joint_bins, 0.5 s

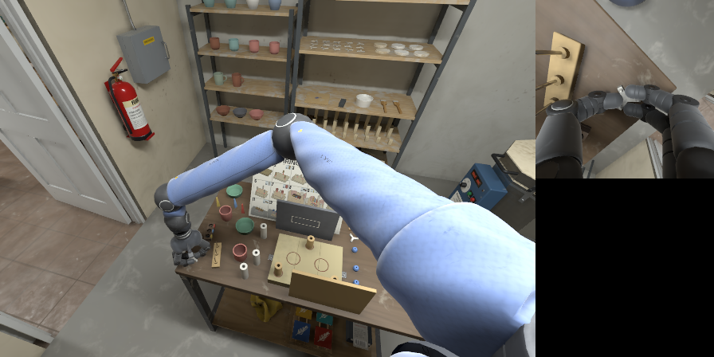R joints 79 2 -117 82 -62 -7 71, 684 147 2, 0 0 -100, -17 98 0, 1, tips 0 -14 159, 15 9 160, -15 9 160. Torso joints 905. Base. Camera 139 -23 906, 71 -18 -68, -25 -97 0

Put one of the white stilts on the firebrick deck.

134 133 131 138 124 129 125 0 128 128 128 128 128 128 128 128 128 128 128 128 128
